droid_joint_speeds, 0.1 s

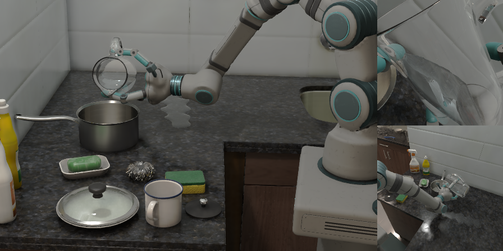R joints 37 18 38 86 138 59 -81, 717 -261 142, 100 -4 -2, -3 -96 27, 129, tips 0 -67 179, 65 39 179, -75 26 178. Camera 135 1433 763, 19 -90 -39, -98 -21 2

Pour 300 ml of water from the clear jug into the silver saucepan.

[0.00, -0.01, 0.03, -0.02, 0.03, 0.06, -0.21, 0.38, 0.000, 0.030, -0.003, -0.028, -0.015, -0.001, 0.022, -0.013, -0.001]
